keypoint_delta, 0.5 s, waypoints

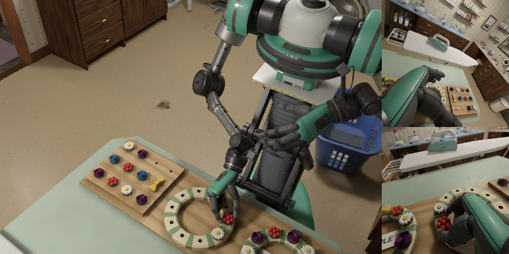R 117 963 633, 25 73 -63, -93 0 -36, 18, tips 15 24 124, 15 68 125, 7 45 63, -11 42 56, -22 42 51. L 212 647 707, -74 44 51, 51 -12 85, 96, tips 15 12 123, 21 -106 124, 4 -106 125, -13 -107 122, -28 -104 102. Camera 1021, 1 69 73, 100 -1 0

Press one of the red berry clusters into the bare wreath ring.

R500504501485499494514499505t501517495i502484495m500499500r500500500l500500500 L500500500
